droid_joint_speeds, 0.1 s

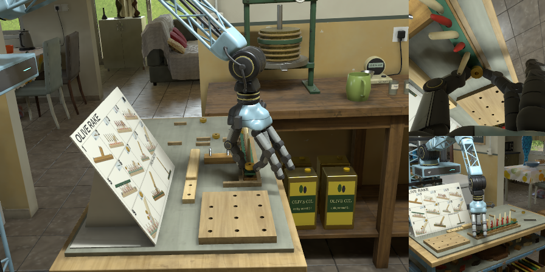R joints 0 64 -14 71 17 47 12, 880 -107 73, 0 0 -100, 86 -51 0, 21, tips 0 -24 175, 30 107 170, 0 21 177, -30 104 172. Torso joints 676. Base. Camera 835 -1228 565, -6 94 -34, 100 5 -5

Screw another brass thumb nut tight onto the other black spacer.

[-0.10, 0.02, -0.18, 0.00, 0.21, 0.03, 0.77, 0.87, 0.000, -0.017, 0.000, 0.000, 0.000, 0.000, 0.000, 0.024, 0.005, 0.000, 0.014, -0.006, 0.000, 0.000, 0.000, 0.00]
